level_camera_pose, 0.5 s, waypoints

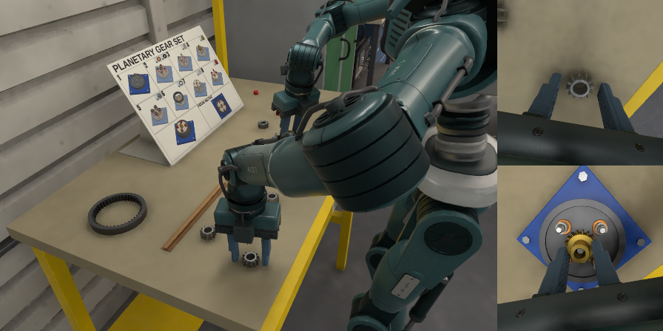R 87 476 873, -12 98 18, 84 1 54, 30. L -20 544 508, 0 100 0, 98 0 -21, 48. Base. Camera 563, -2 55 83, 100 4 0
R522619468488598518584501554030 L495636377500600500598500479048 B500500500

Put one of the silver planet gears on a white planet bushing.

R517611477490598515587501550050 L495636377500600500598500479022
